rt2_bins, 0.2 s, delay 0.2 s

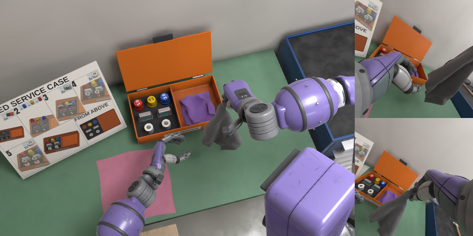R 463 -38 350, 20 -3 -98, 97 -12 20, 0, tips 14 42 126, 25 50 126, 7 52 126, -10 43 56. L 457 105 159, 3 -93 -37, -100 -3 0, 39, tips 15 -20 124, 21 -74 125, 4 -74 125, -12 -74 121. Base. Camera 69 255 1300, 39 -13 -91, -38 -93 -3

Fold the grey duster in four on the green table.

0 129 127 128 128 126 147 255 128 128 128 128 128 128 128 128 128 128 128 128 127 125 130 127 126 122 181 128 126 128 128 131 128 128 131 128 128 128 128 128 128 128
